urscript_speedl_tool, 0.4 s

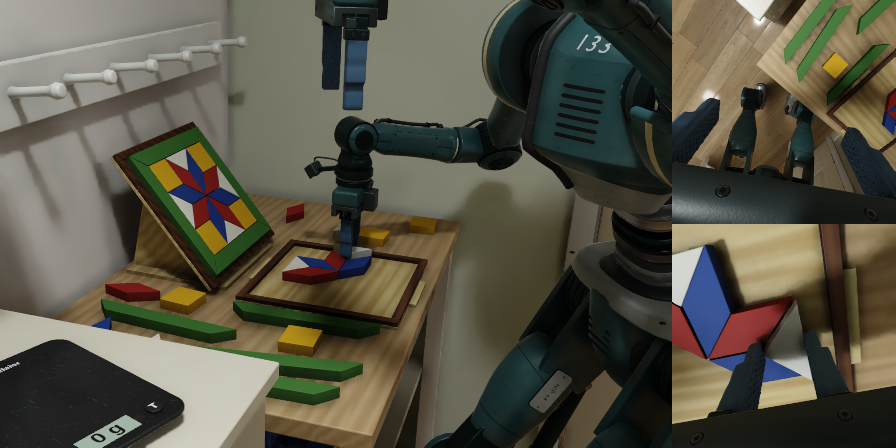R 47 524 1309, -1 100 0, 28 0 96, 37. L 12 153 859, 0 100 0, -20 0 98, 110. Base. Camera 567, 1 35 94, 100 -4 0

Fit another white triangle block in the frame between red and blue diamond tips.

speedl(in_tool([0.000, -0.004, 0.015, 0.00, 0.00, 0.00]), a=5) # right
rq_move(178) # right
speedl(in_tool([0.000, 0.000, 0.000, 0.00, 0.00, 0.00]), a=5) # left
rq_move(0) # left
set_base([0.000, 0.000, 0.000])
